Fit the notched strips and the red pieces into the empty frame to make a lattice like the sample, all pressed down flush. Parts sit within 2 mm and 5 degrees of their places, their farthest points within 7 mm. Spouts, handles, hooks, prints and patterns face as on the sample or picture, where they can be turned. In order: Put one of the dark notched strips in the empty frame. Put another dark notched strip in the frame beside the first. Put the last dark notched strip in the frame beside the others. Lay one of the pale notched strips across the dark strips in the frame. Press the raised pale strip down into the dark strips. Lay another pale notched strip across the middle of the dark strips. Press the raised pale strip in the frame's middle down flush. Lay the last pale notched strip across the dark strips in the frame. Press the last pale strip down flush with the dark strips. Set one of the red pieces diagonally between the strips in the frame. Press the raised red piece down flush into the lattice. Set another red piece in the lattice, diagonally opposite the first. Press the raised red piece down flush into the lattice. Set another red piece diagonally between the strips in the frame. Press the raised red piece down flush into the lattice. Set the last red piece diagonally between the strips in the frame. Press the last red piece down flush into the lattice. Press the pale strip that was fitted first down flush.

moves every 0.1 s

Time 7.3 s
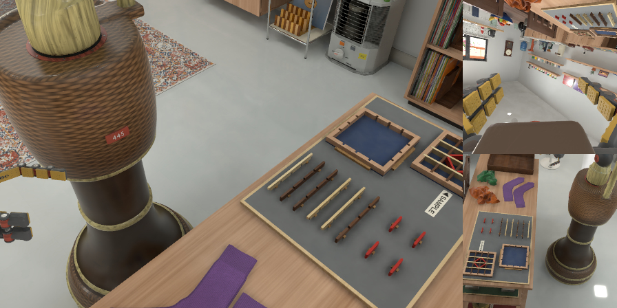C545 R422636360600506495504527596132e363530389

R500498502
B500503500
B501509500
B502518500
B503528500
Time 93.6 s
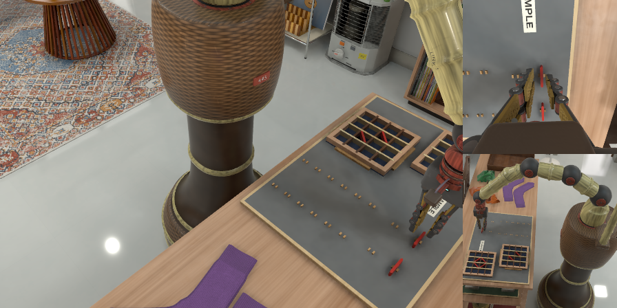C545 R603697388499600501570501428022e555555449

R499500499
hold
R499498501
R499500501
R499505500
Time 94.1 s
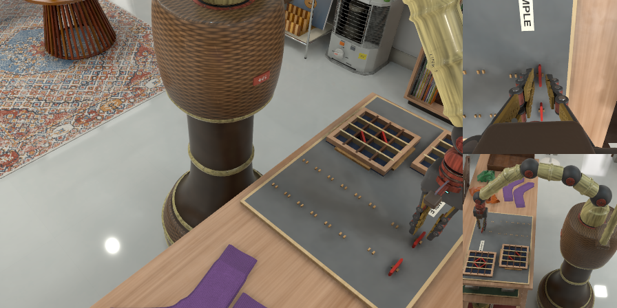C545 R603698388499600500570501428022e555556449

R499511500500500500494
R498513500
R498511501
hold
R499500501
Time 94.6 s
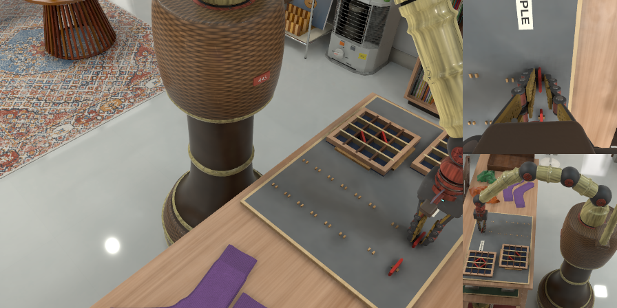C545 R603704387499600500570501428016e556561448

R499498500500500500484
hold
hold
hold
hold
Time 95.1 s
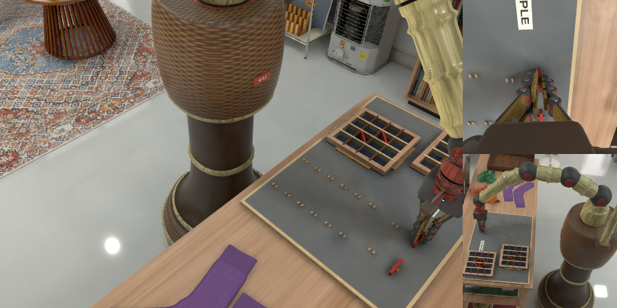C545 R603704387499600500570501428005e556561448

hold
hold
hold
hold
hold
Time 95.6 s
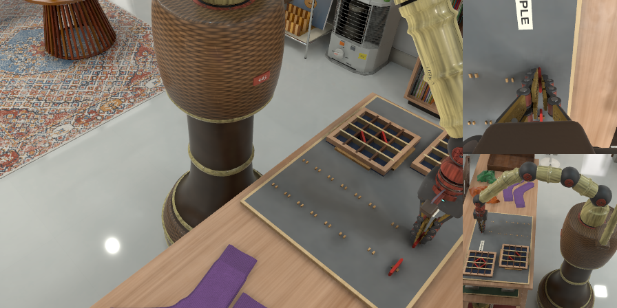C545 R603704387499600500570501428005e556561448

R498491501
R498483504
R498475515500502500500
R496474530500504500500
R496481542500507500500
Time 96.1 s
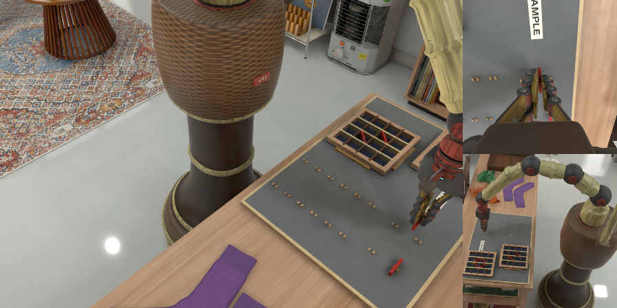C545 R602694396500600499567500425005e555550452

R495491550501510500500
R495498553501513500500
R495499553501515500500
R495499553501516500500
R494499553501516500500
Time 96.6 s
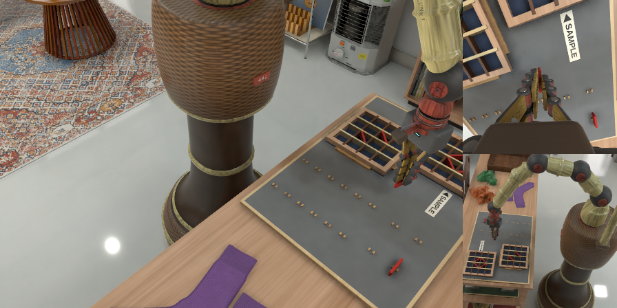C545 R600693425499600500544500410005e558536464

R494499553501517500500
R494499553501517499500
R494498553501517499500
R494498553501517500500
R495499552501515500500
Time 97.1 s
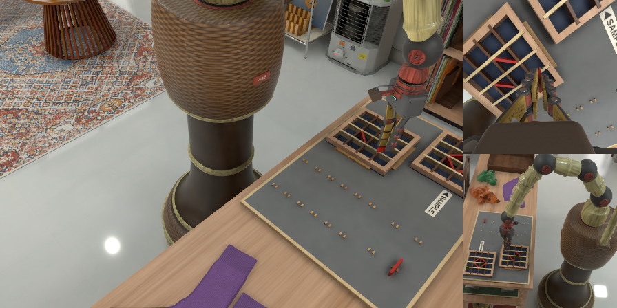C545 R598693454499600500514500401005e562528478

R495500552501513500500
R495501550501511500500
R495503546501509499500
R496507532501505499500
R497509517501502500500
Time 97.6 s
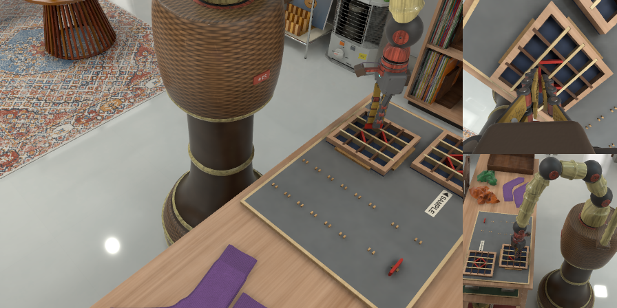C545 R596696476500600500498500400005e566526491

R498506506
hold
hold
hold
hold
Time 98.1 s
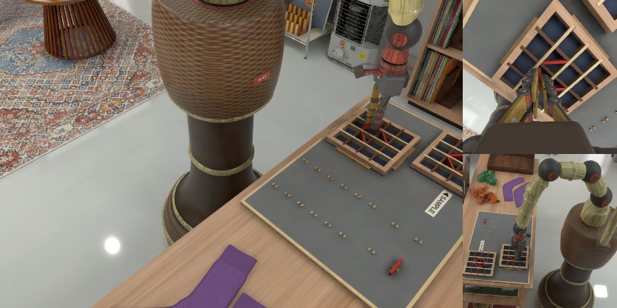C545 R596697477500600500498500400005e567528491

hold
R500500500
R500502499
R499503500501500499500
R498503500
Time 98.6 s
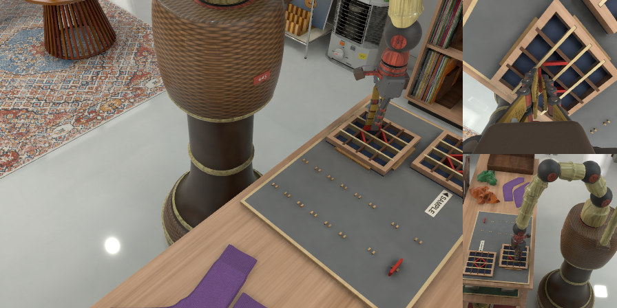C545 R596699477500600501498501400005e568529491

R498502500500500500500
R498503501
hold
hold
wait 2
R498499501
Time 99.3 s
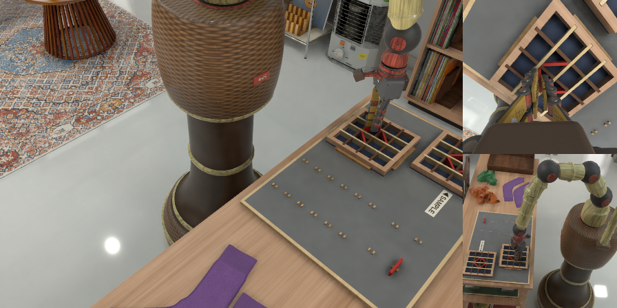C545 R596700477500600501498501400005e568530491

R499498501500500500510
R499498501500500500508
hold
Re506502495
hold
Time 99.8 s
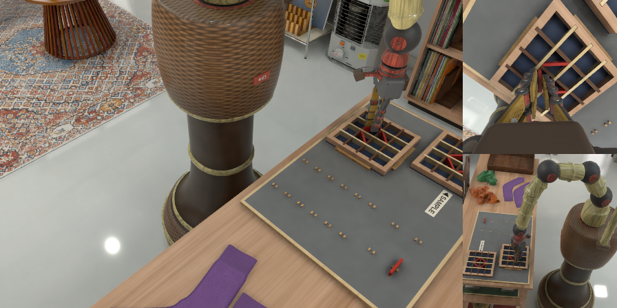C545 R596700477500600501498501400012e569530491

hold
R498498500
R498493500
R498488500500496499486
R499490500500478499500
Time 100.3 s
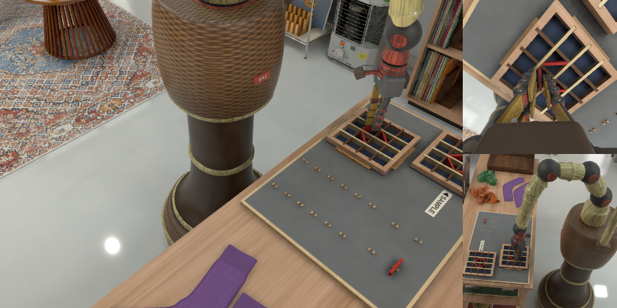C545 R596697477500600501500501400011e568527491

R499496500500459500500
R499499500500450500500
R499499500499452500500
R500500502499469500500
R500502504
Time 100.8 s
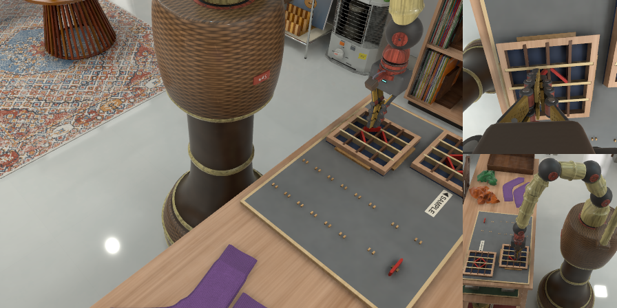C545 R597697477500600501568501427000e568527492

R499504504
R499504501
R499504500
R498505500
R498505500
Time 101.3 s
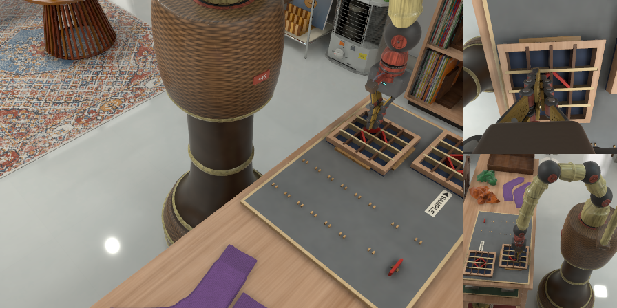C545 R597700478500600501569501428000e569530492

R499505500
R498504500
R498503500
R497504500
R497505501
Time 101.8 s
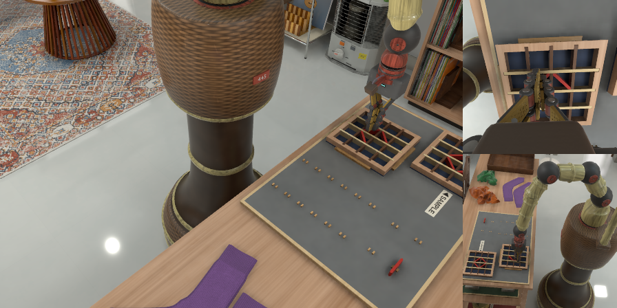C545 R597701478500600501569501428000e570531491

hold
hold
R498497500
R498488497500500500516
R497481482
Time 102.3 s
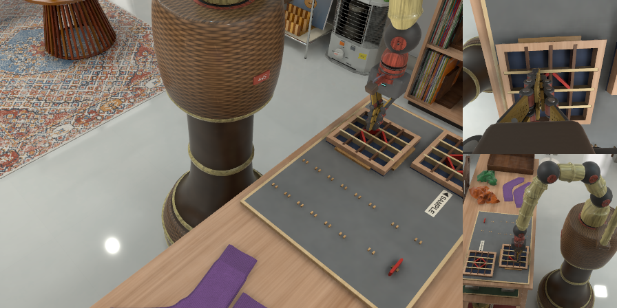C545 R597699478500600501569501428000e569529491

R494479466
R493486453
R493494446
R493498444
R493498445499500501500
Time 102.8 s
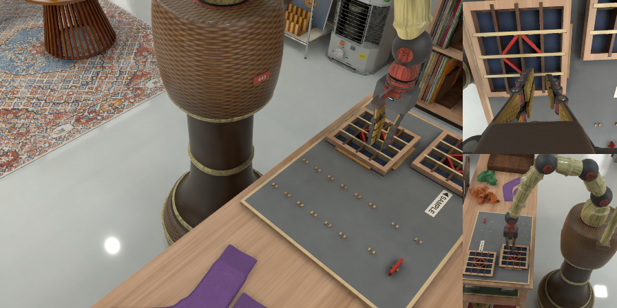C545 R594694453500600502569501428022e560528477

R494497445
R493498445
R493498445
R492498445
R493498444
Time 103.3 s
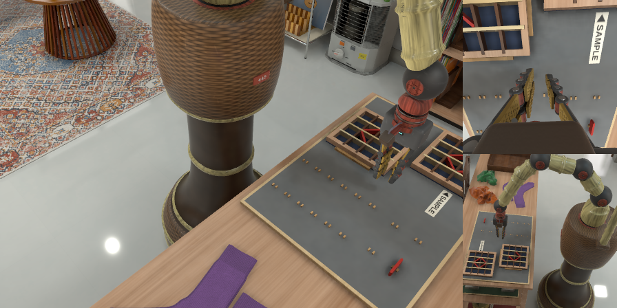C545 R591694423499600501569501428022e553534462

R493498445
R493498445
R493498445
R493498445
R493498446
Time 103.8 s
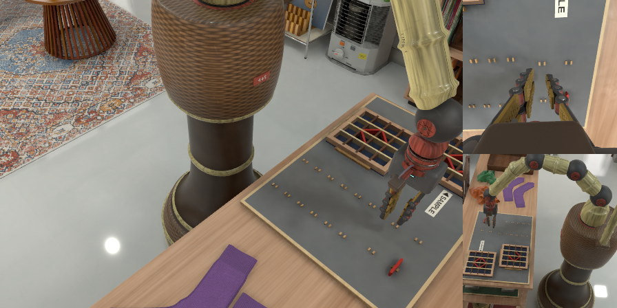C545 R587694392499600501569502428022e547545449

R493500448
R494502451
R495505465
R497507481498499500500
R499505494
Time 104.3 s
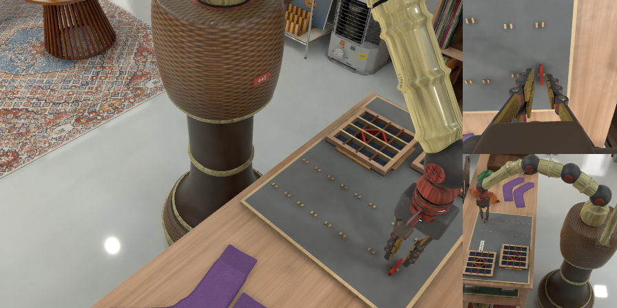C545 R585697370499600501570501428022e543559440

R500500500499500500500
hold
hold
R500505501
R501512501500500500494
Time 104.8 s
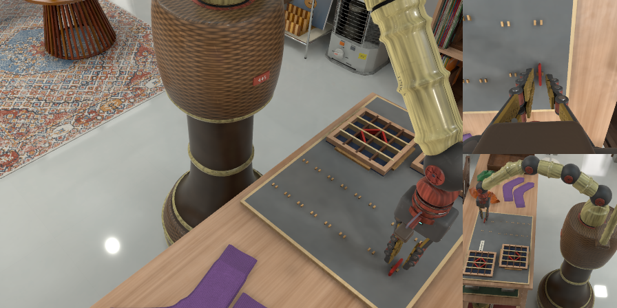C545 R585698370499600500570501428022e544560440

R500514502
R500510501
R499505502
hold
hold
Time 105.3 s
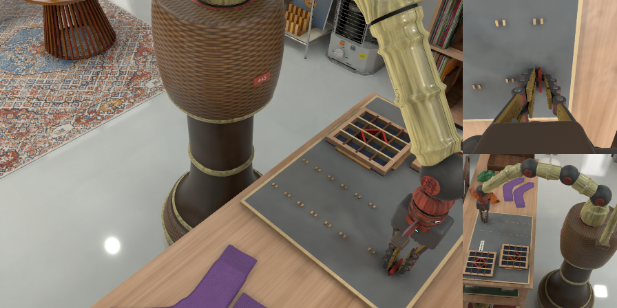C545 R585704370499600501570501428016e544565439

R499497501500500500484
hold
hold
hold
hold
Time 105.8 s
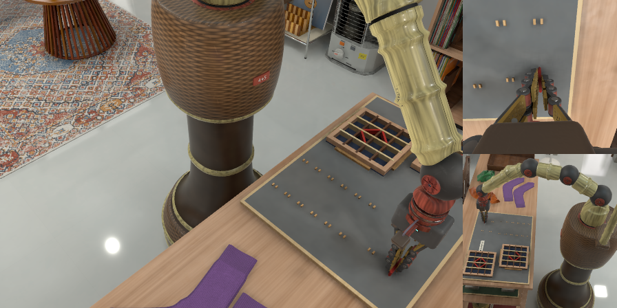C545 R585704370499600501570501428005e544565439

hold
hold
hold
hold
hold
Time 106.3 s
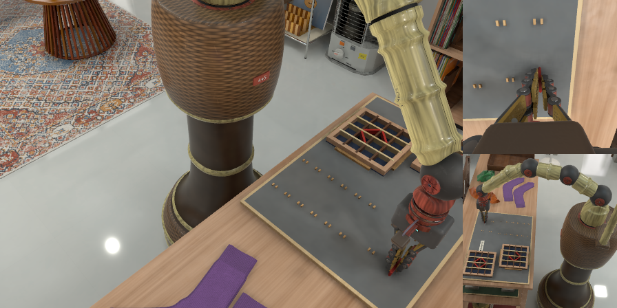C545 R585703370499600501570501428005e544565439

R500490501
R500482504
R501474517500502500500
R502474533500504500500
R504482546500507500500
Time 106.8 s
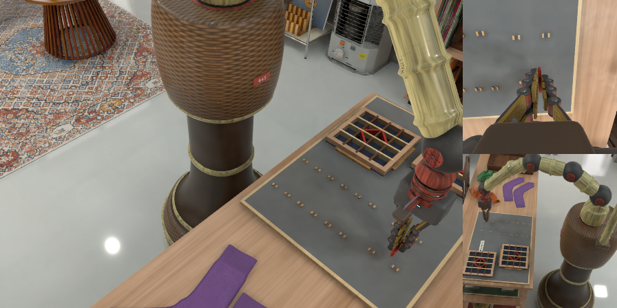C545 R586694379500600500567500426005e545552443

R506492553501511500500
R506499555501513500500
R506499554501515500500
R505499554501516500500
R505498554501517500500
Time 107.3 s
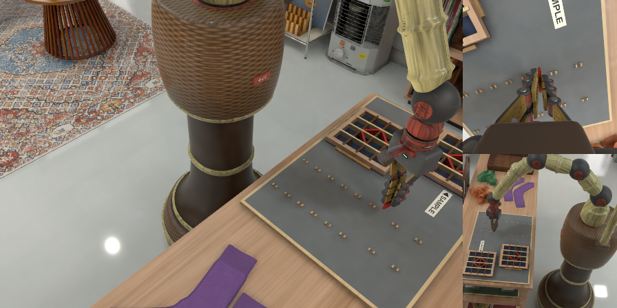C545 R589693406499600500547500412005e550539456

R505499554501517500500
R505499554501517499500
R505499554501517499500
R505499554501516500500
R505499554501515500500
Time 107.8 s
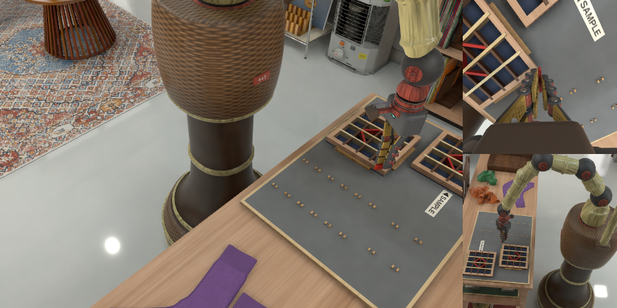C545 R593693438499600500514500401005e556531470

R505499553501513499500
R504501551501511499500
R504503547501509500500
R502507533501505500500
R501509517
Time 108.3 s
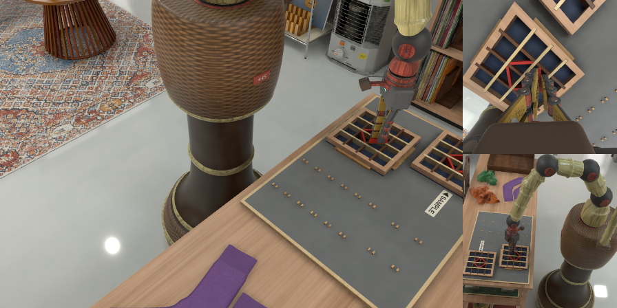C545 R596696461500600500498500400005e563528483

R499506506
R499501501
hold
hold
hold
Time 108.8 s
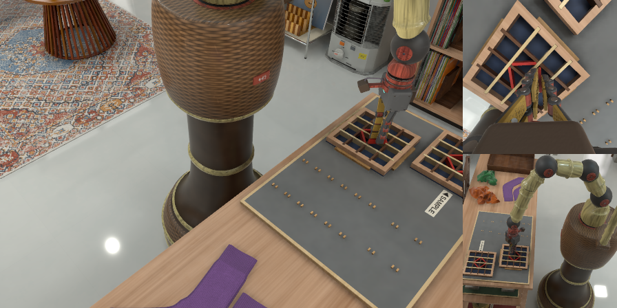C545 R596697462500600500498500400005e564530483

hold
R499500500
R499501500
R499503501
R499503501
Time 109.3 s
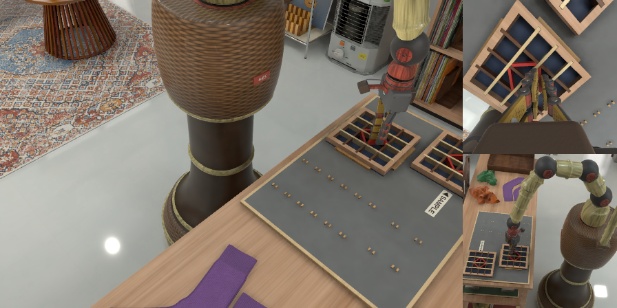C545 R596699462500600500498500400005e564531483

R498503501
R498503501501501500500
hold
hold
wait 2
R499499500500500500510
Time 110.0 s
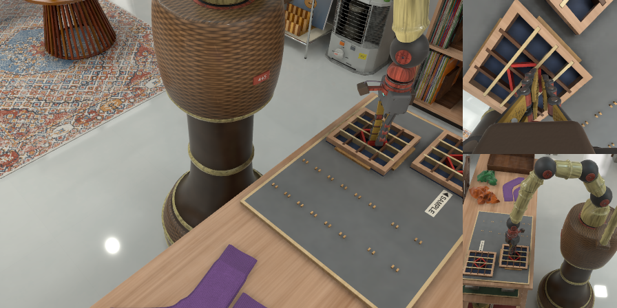C545 R596700462500600501498501400005e565532482

R499498500500500500508
hold
hold
hold
hold
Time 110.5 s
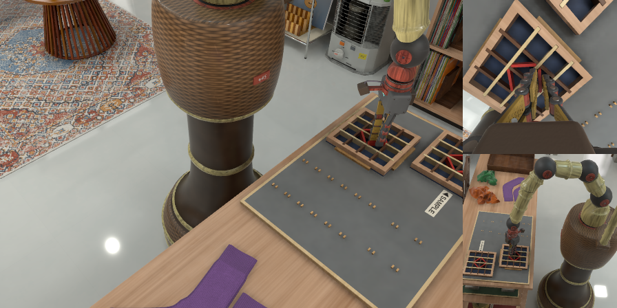C545 R596699462500600501498501400009e565532482

hold
hold
hold
R498493500
R498488501500496500486
R499490500500478500500
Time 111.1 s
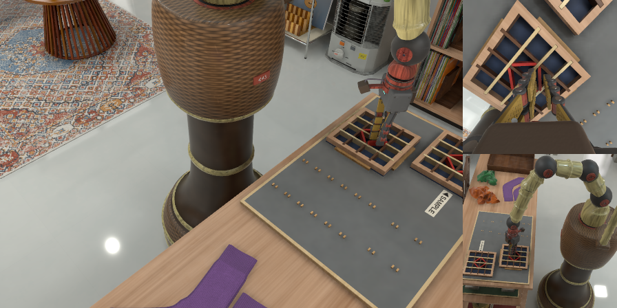C545 R596697462500600501500501400014e564530483

R499496500500459500500
R499499500500450499500
R499499501500452499500
R500500502499469500500
R501502504
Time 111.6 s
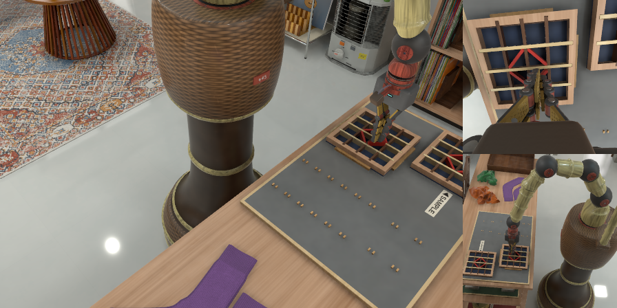C545 R596697463500600501568501427000e564530483

R500504504
R499504502
R498504500
R498506500
R498506500
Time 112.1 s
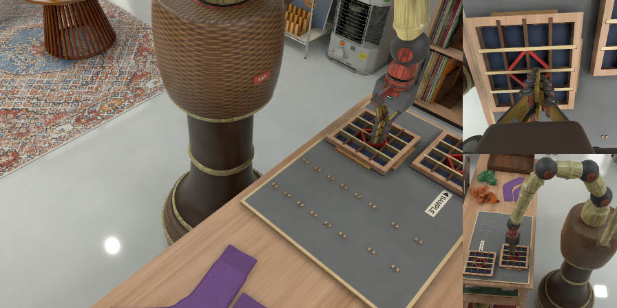C545 R597700463499600500569501428000e565532483

R498506500
R498505501
R498504501
R497504501
R497505501
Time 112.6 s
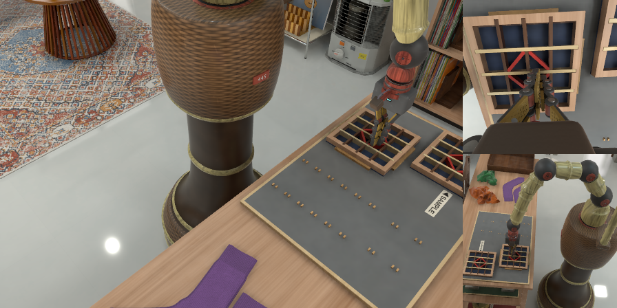C545 R597701463500600501569501428000e565533483

hold
hold
R498499500
R500494496
R503492482499500501500
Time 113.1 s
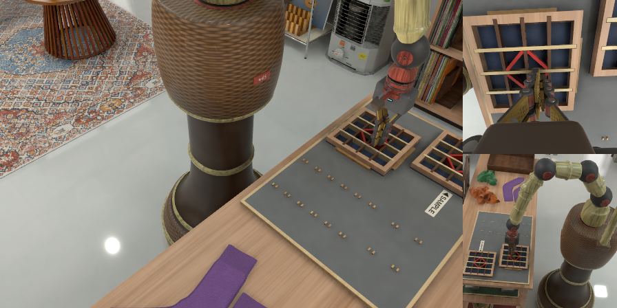C545 R597700462499600501569501428000e565533483

R505494470498500502500
R503499472498500501500
R501502481
R500502492499500500500
R500501498
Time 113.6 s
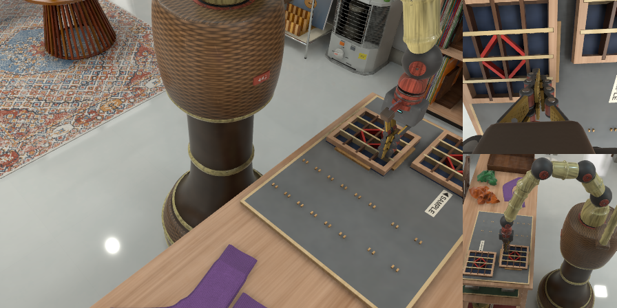C545 R599701451498600499569501428000e564535478

R498502500
R496504500
R494508500500500501500
R492512500
R492512500501500501500
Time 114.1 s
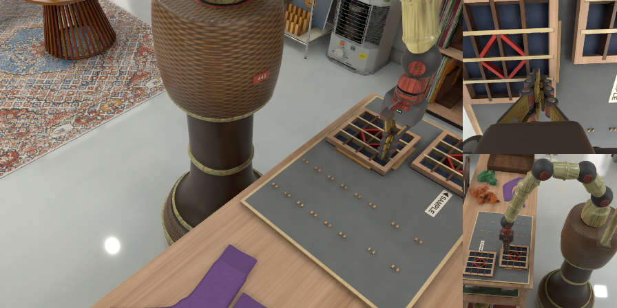C545 R599701451498600497570500428000e565536478

hold
hold
hold
R492513500
R492513500501500501500
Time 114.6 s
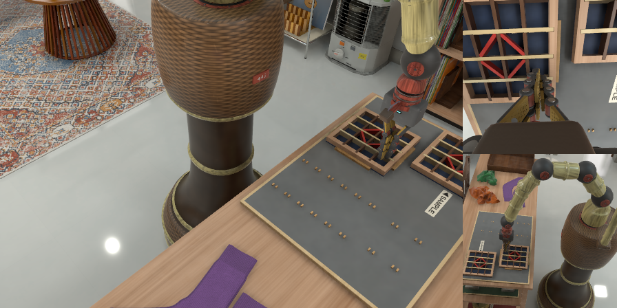C545 R599701451499600498570500428000e565536477

hold
hold
R492513501
Re509509492
hold
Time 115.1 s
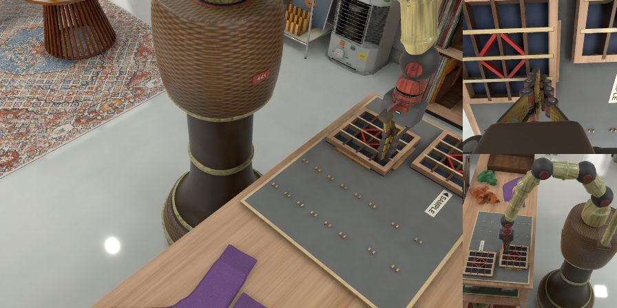C545 R599701451499600499570500428000e565536476

hold
R494508501
R497503502
R498496502500500501500
R499488502500500500540
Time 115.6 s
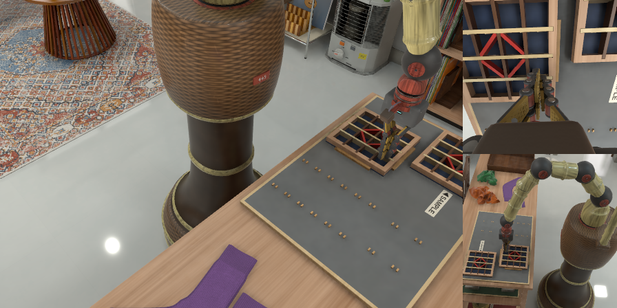C545 R599700450498600499570501428000e565535476

R499474503500500500540
R499463504500500500540
R496461508500500500540
R494464512500500500540
R493467517500500500540
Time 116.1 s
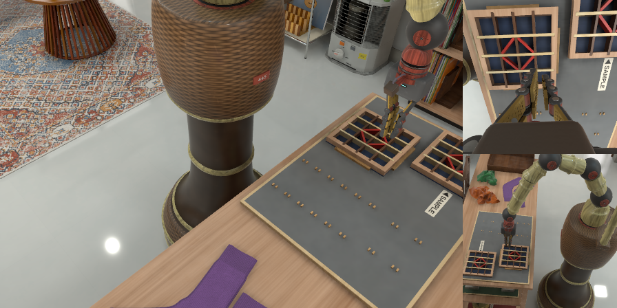C545 R598682455499600499570500428012e559521483

R492470521500500501540
R490472525501500501540
R490473526501500500540
R490473526501500500540
R490474524500500500540
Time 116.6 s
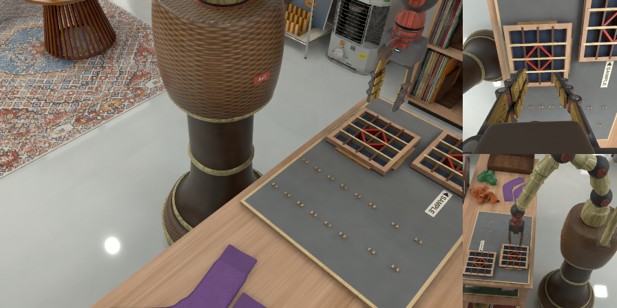C545 R593668468498600499570500428056e552507494

R492479519500500500540
R494486514501500500540
R496493507501500501540
R498497501501500501540
R499498500501500500540
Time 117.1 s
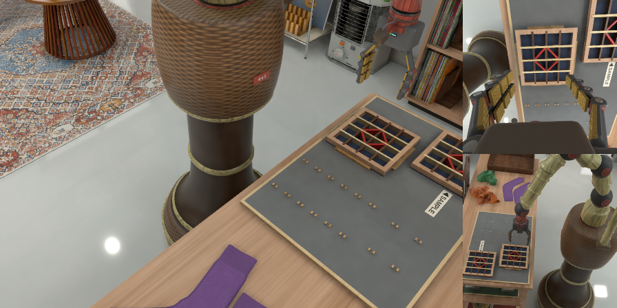C545 R592663473498600499570501428101e548501499

R499498500500500500536
hold
hold
hold
hold
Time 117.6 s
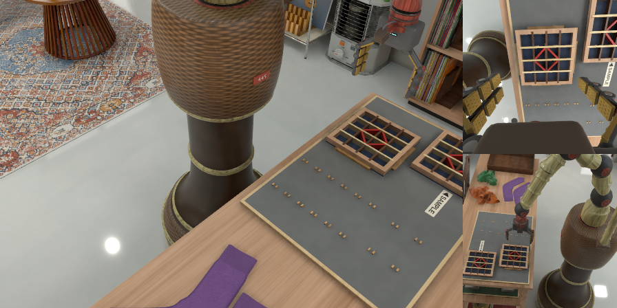C545 R592663473498600499570501428132e548501499

hold
hold
hold
hold
hold
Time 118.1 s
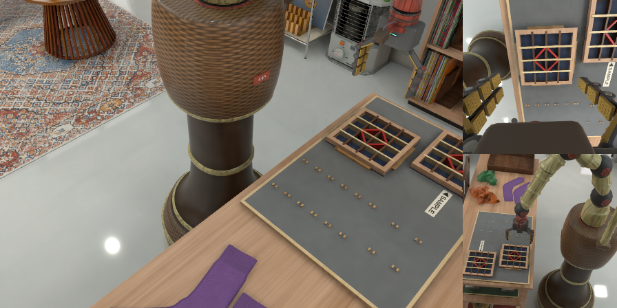C545 R592663473498600499570501428132e548501499

hold
hold
hold
hold
hold
